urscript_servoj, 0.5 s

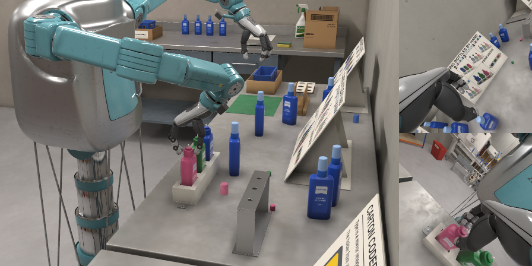R joints 89 21 -107 83 119 -93 -127, 371 -127 146, 0 0 -100, -100 -9 0, 32, tips 15 23 124, 21 70 125, 4 70 125. L joints -18 109 17 112 95 -43 17, 455 381 309, 0 0 -100, -97 26 0, 48, tips 15 -15 124, 21 -78 125, 4 -78 125. Torso joints 437. Base. Camera 761 -1314 649, -27 90 -34, 96 29 -1
servoj([1.5464, 0.3699, -1.8590, 1.4449, 2.0774, -1.6284, -2.2123]) # right
rq_move(169) # right
set_thumb([0.015, 0.023, 0.124]) # right
set_index([0.021, 0.070, 0.125]) # right
set_middle([0.004, 0.070, 0.125]) # right
servoj([-0.3084, 1.9039, 0.2933, 1.9565, 1.6539, -0.7549, 0.3007]) # left
rq_move(127) # left
set_thumb([0.015, -0.015, 0.124]) # left
set_index([0.021, -0.078, 0.125]) # left
set_middle([0.004, -0.078, 0.125]) # left
set_torso([0.437])
set_base([0.000, 0.000, 0.0000])

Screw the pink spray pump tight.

servoj([1.5471, 0.3690, -1.8597, 1.4457, 2.0767, -1.6271, -2.2087]) # right
rq_move(203) # right
set_thumb([0.015, 0.026, 0.124]) # right
set_index([0.021, 0.061, 0.125]) # right
set_middle([0.004, 0.062, 0.125]) # right
servoj([-0.3080, 1.9031, 0.2931, 1.9564, 1.6540, -0.7552, 0.3000]) # left
set_base([0.000, 0.000, 0.0001])
